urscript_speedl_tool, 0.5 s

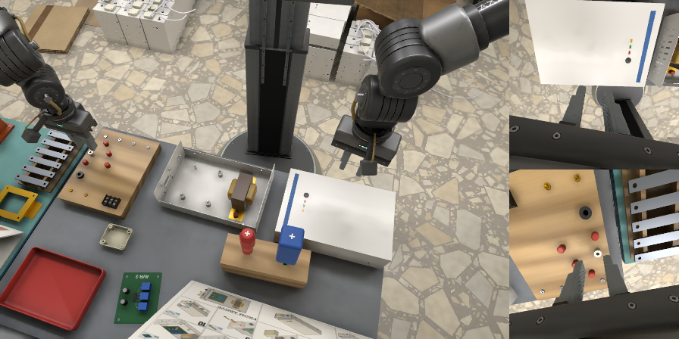R -436 710 495, 0 100 0, -96 0 28, 28. L 208 600 361, 0 100 0, -89 0 45, 26. Base. Camera 794, 0 86 51, 100 0 0

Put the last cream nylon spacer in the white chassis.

speedl(in_tool([0.000, 0.011, 0.030, 0.00, 0.00, 0.00]), a=5) # right
rq_move(190) # right
speedl(in_tool([0.000, 0.000, 0.000, 0.00, 0.00, 0.00]), a=5) # left
rq_move(195) # left
set_base([0.000, 0.000, 0.000])
